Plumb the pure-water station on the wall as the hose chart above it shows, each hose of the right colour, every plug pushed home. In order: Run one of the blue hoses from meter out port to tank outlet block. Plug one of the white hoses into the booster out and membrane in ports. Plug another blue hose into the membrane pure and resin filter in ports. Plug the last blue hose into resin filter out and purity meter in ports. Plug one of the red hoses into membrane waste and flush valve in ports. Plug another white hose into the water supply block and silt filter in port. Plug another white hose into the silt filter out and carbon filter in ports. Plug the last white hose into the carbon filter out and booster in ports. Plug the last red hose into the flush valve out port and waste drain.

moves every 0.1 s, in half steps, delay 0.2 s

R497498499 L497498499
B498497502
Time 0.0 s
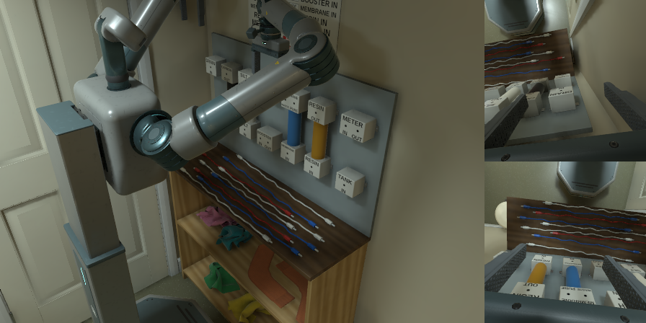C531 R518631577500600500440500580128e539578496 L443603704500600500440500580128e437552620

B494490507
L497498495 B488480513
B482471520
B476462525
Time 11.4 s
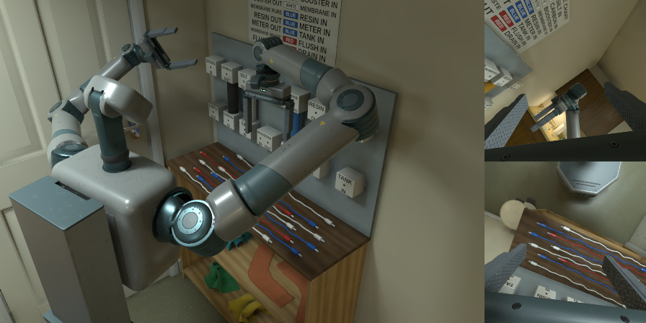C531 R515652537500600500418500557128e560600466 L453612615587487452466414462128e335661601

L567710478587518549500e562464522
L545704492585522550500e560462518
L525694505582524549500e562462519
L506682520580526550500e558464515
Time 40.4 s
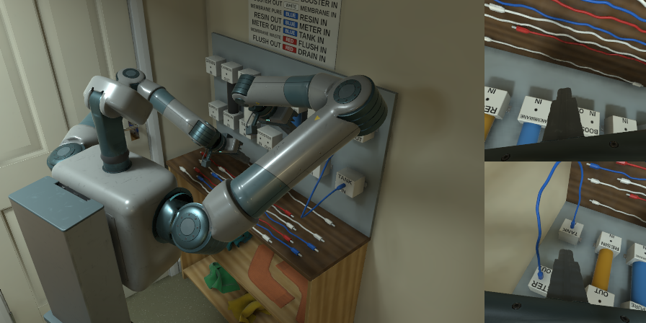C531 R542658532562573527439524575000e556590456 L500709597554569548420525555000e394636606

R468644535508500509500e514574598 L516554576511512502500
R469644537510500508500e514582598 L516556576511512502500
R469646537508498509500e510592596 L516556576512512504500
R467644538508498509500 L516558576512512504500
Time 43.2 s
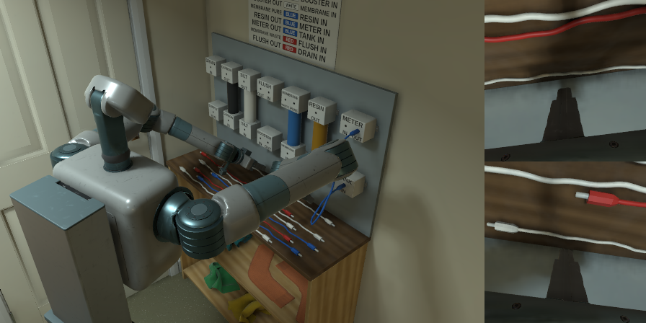C531 R562750587550576541437500578000e560649498 L517749649561562549437500578000e403664606

hold
hold
R501498497
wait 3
R507504503 L504504502501500497500
R512512507 L510512505502500496500
R515522512e499536503 L515522509504500495500
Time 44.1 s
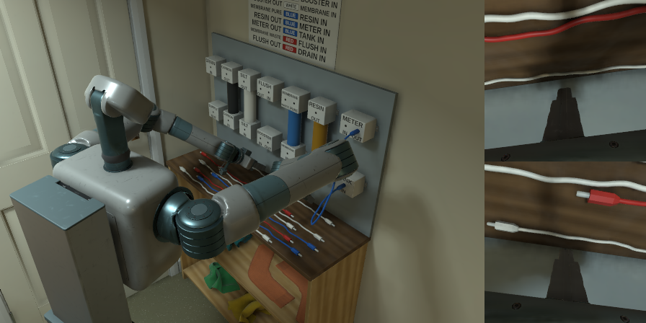C531 R563750588550576541437500578000e560649498 L517750649561562549437500578000e403664606

R518528512498500501500 L519526511504500495500
R514528510e502552496 L514528507
R508528505e498542501 L509526503
R502524499 L503522501502500499500
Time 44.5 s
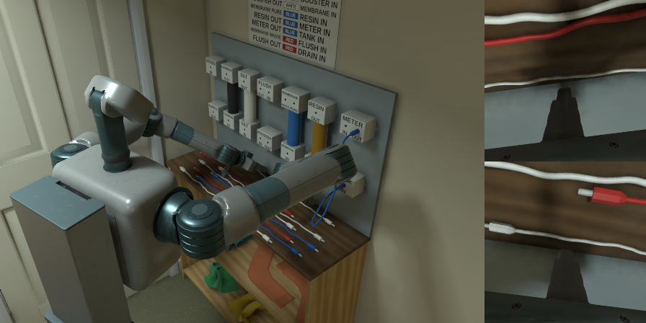C531 R565755590550577540437500578000e560654498 L520754651563560550437501578000e405670604

R501520497 L499520498
R499512498
hold
hold
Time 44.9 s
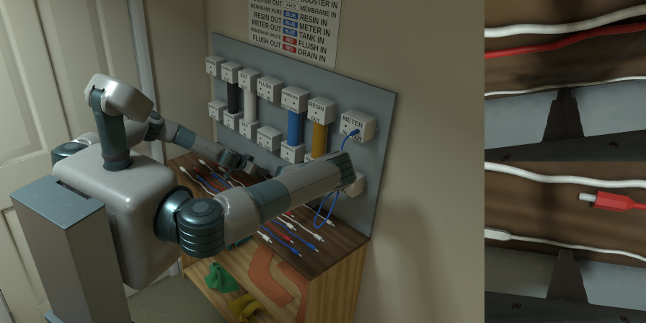C531 R566758590550577540437500578000e560658498 L520757651563559550437500578000e406673603

L499500498
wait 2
R490498492 L487500494
R480498484502500499500 L473498491
R469496475 L447500496498500504500
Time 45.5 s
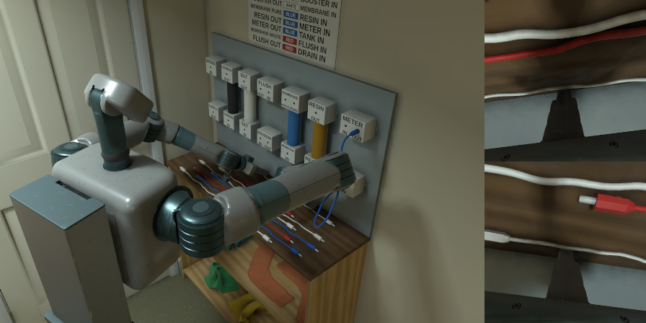C531 R566759590550577540437500578000e560659498 L520758651563559551437500578000e406674603

R460496468 L426500503494500509500e444482517
R461496466 L409500514489500517500e453458519
R462498467 L400500522483500521500e457444518
R466494470500502500500 L399496528480498525500e467432515
